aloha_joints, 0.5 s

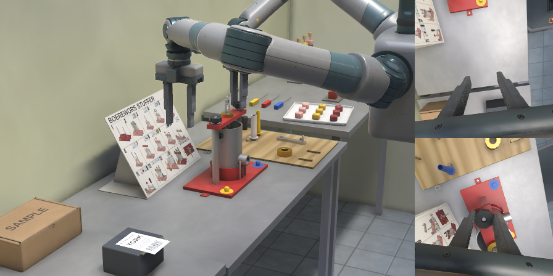R joints 126 15 -139 96 -52 55 173, 622 -111 241, 0 0 -100, -87 49 0, 38. L joints 121 54 -115 99 -73 87 -51, 598 370 314, 0 0 -100, -100 3 0, 57. Torso joints 704. Camera -261 1982 884, 41 -85 -32, -90 -43 0
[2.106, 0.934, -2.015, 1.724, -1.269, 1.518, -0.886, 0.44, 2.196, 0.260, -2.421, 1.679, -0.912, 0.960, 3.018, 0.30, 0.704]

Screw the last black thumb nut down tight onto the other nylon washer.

[2.106, 0.934, -2.015, 1.724, -1.269, 1.518, -0.885, 0.44, 2.180, 0.273, -2.396, 1.678, -0.937, 0.979, 2.904, 0.40, 0.704]
